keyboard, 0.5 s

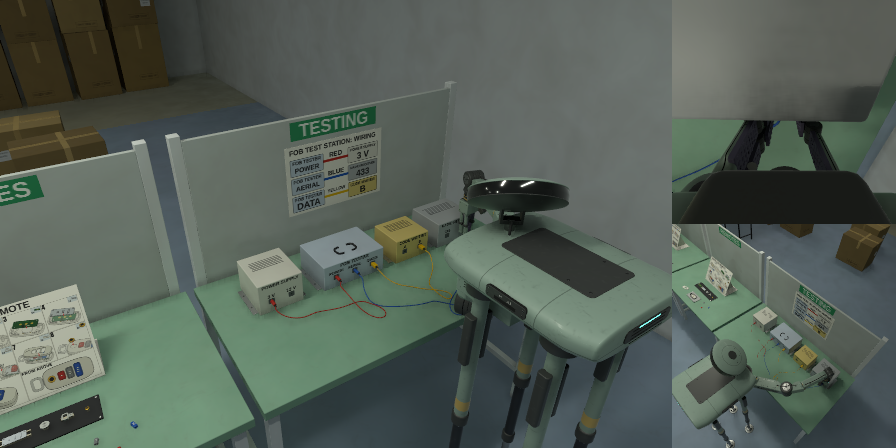R 556 1100 1847, -1 100 0, 85 1 53, 27. Base. Camera 1966, -1 50 87, 100 2 0

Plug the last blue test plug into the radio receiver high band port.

> d17 r50 s29
